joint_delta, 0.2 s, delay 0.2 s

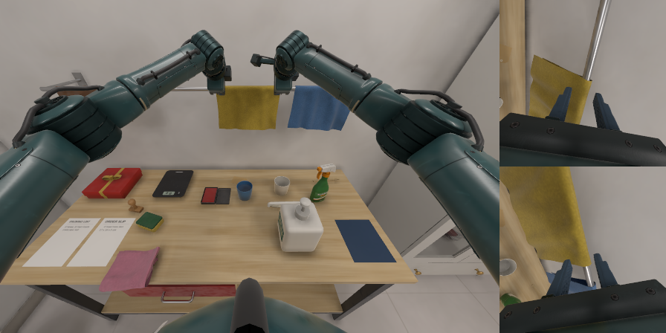R joints 97 10 -73 50 47 -63 -48, 764 -100 1289, 85 1 -53, 53 0 85, 39. L joints 99 10 -76 49 49 -63 -47, 765 101 1288, 84 1 -54, 54 -1 84, 39. Torso joints 487. Base. Head 0 38. Camera 116 0 1427, 79 0 -62, 0 -100 0

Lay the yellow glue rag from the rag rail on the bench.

R497482501460501520484500 L497480502457502520482500 B500500500
